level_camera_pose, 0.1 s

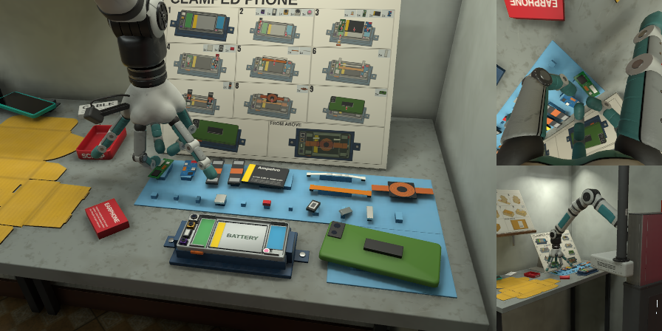R -171 446 677, 0 100 -1, 34 1 94, 23, tips 0 -20 132, 111 -36 131, 11 16 132, -11 15 132, -113 -36 129. Base. Camera 485, -2 57 82, 100 4 0
R457611419500600499534501594023t500500500i500500500m500500500r500500500l500500500 B500500500

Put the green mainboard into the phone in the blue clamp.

R457613419500600500534500594019t500503498i501500499m498498498r502498498l502501502
